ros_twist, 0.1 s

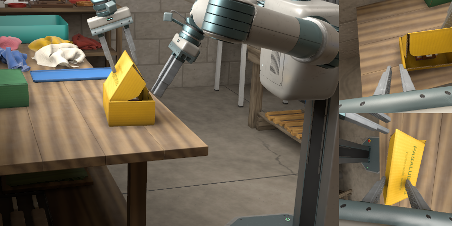R 592 -51 153, -32 1 -95, 95 -1 -32, 62. L 518 122 116, 50 0 -87, 1 -100 1, 24. Base. Camera 816 1655 549, -20 -93 -30, -98 20 3

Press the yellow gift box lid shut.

right_twist: {linear: {x: -0.041, y: 0.003, z: -0.036}, angular: {x: -0.05, y: -0.64, z: -0.08}}
right_gripper: {position: 0.055}
left_twist: {linear: {x: 0.074, y: 0.156, z: 0.096}, angular: {x: 0.04, y: 0.63, z: -0.04}}
left_gripper: {position: 0.064}
cmd_vel: {linear: {x: 0.000, y: 0.000}, angular: {z: 0.00}}
